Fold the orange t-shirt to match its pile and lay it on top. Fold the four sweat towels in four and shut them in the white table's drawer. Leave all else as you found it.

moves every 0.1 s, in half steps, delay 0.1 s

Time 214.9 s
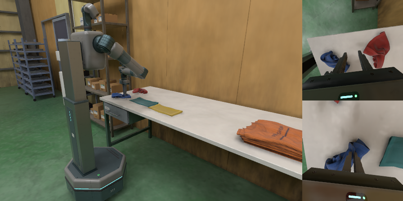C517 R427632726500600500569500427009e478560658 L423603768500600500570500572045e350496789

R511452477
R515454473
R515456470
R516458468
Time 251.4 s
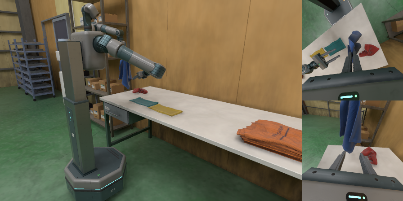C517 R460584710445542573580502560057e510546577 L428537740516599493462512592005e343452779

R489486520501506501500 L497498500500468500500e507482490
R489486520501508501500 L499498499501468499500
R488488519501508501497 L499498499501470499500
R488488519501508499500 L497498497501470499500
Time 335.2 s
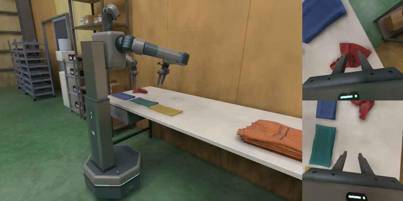C517 R522601709476594525573500569047e560527611 L448620788500600497471503596044e378505800

L486552457499538499500e506540497
L488562466499528499500e505558494
L491560478499520499500
L495550487501512499500
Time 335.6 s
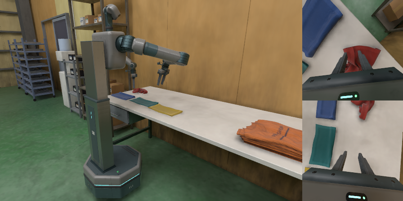C517 R522601709476594525573500569047e560527611 L446627781500600497491503600044e379510800

L497532492
hold
hold
hold
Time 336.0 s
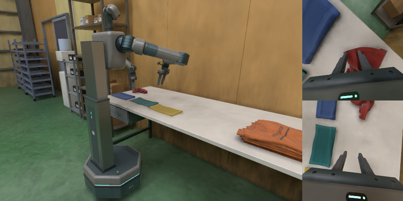C517 R522601709476594525573500569047e560527611 L445634780500600497496503600044e380515799

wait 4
L500498500
hold
hold
L499498499
hold
hold
L499504499
L499516499
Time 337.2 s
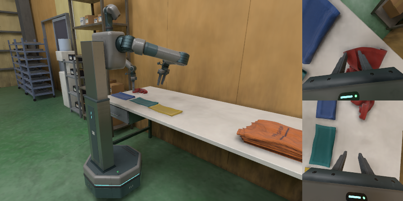C517 R522601709476594525573500569047e560527611 L445634780500600497496503600044e380515799

L497524497
L500524497
L500518497
L500506497
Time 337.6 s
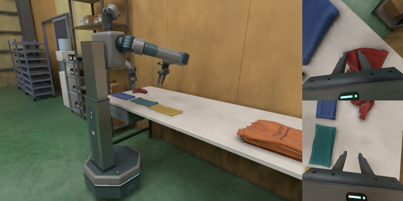C517 R522601709476594525573500569047e560527611 L445638780500600497496503600044e381517799

L499496499
L499494499
L499500499
hold
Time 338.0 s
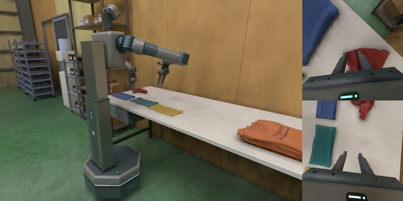C517 R522601709476594525573500569047e560527611 L446638780500600497496503600044e381518798

L499502499
L499500499
hold
L499502499
L498502496500500500492
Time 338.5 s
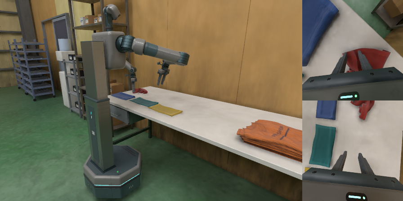C517 R522601709476594525573500569047e560527611 L445639780500600497496503600044e381518798

L498502493
L498500493500500500496
L498500490
L498500490500500500493
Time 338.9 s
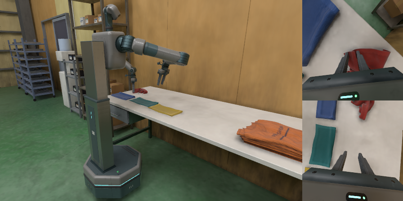C517 R522601709476594525573500569047e560527611 L445639779500600497496503600032e381519798

L500502489
L500502489500500500495
L500502489
L500500489500502500494
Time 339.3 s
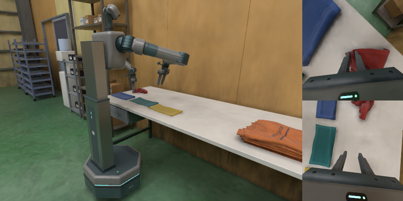C517 R522601709476594525573500569047e560527611 L446639778500600497496503600020e381519798

L498502487
L498502487500500500495
L497502489500500500500
L498502490500500500494
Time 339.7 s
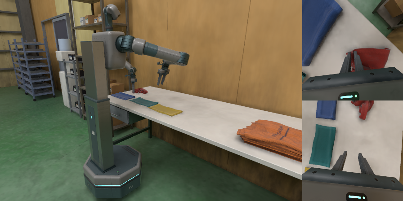C517 R522601709476594525573500569047e560527611 L446639776500600497496503600012e381519798

L498502490500500500494
L498502490500500500495
L498502493500500500495
L498502493500500500495
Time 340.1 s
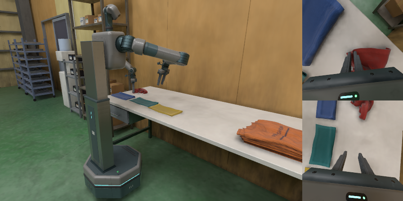C517 R522601709476594525573500569047e560527611 L446639776500600497496503600010e381519798

hold
L498502496
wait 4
L497496497
L497488497
L497474497
L500456497
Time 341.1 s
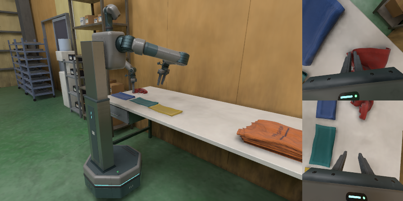C517 R522601709476594525573500569047e560527611 L446639775500600497496503600009e381519798

R500496497503500503500 L504436498
R500494497504500504500 L507420501501500501500
R500492497509500508500 L513412504
R500490497512500511500 L519410507504502501500e506450505
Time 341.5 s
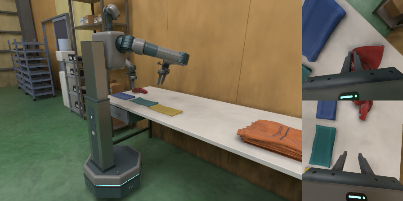C517 R522600709475593526573500569047e560527610 L446630775501600497496503600009e379514799

R503490497515500514500 L524410509e513448504
R503488497517500516500 L527412509e517450502
R504486498517500516500 L529412508503500500500e518450501
R504486498519502518500 L530412506
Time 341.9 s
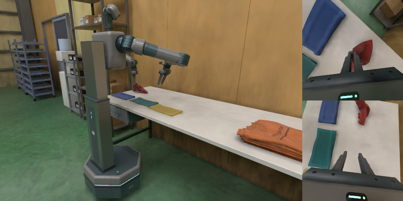C517 R523599709469589533573500569047e560529604 L450615777500600499497501600009e379505800

R503486500517500516500 L527412503
R503488497516500515500 L527414501
R501486499515500514500 L530412498
R504484498515500514500 L530412495499500499500
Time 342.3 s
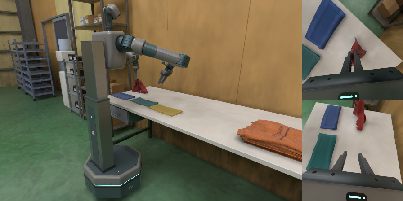C517 R524597709459581542573500569047e558531596 L456598778500600500497500600009e381495800

R503484500515500514500 L532414489497500497500
R506484500513500512500 L535414486496500496500e515456495
R503486500513500512500 L536416482494500495500
R504484501514500511500 L538416480494500495500
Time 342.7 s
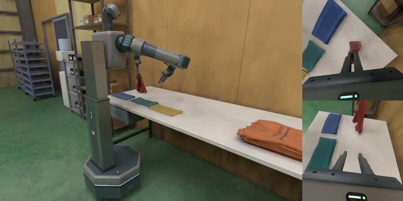C517 R524595709454575548573500569047e557532592 L461585777502600498497502600009e382490800

R504484501513500512500 L539418476494500495500
R504484501513502512500 L540420475494500495500
R504484501515502514500 L542422473494500495500
R503482503515500514500 L543422469494500495500
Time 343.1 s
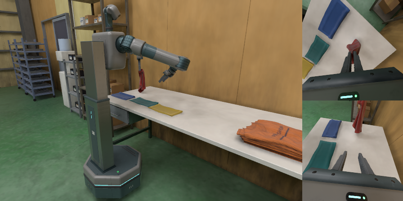C517 R526592710449566554573500569047e556536588 L469570773505600495497506600009e386483799

R503484503515500514500 L543426466494500495500e535464489
R503482506515500514500 L547428462494500495500
R500484506515500514500 L550432459494500495500
R502484507515500514500 L551434455
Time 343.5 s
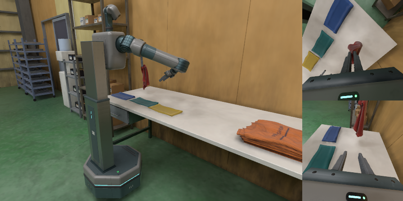C517 R526590710444558559573500569047e555538587 L475559768508599492497508600009e389478797

R499482507516500512500 L551438452496500496500
R502484507516500512500 L551442452496500496500
R502484507514500511500 L545450455496500496500
R500488506510500510500 L536460462496500496500
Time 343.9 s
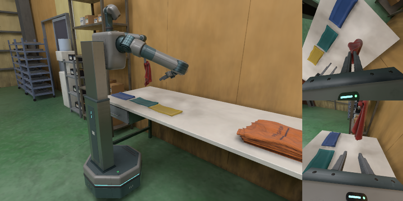C517 R527587712440548564573500569047e553542585 L485548760510599489497511599009e397473795

R499490504507500507500 L520476475e527486489
L508488488
hold
hold
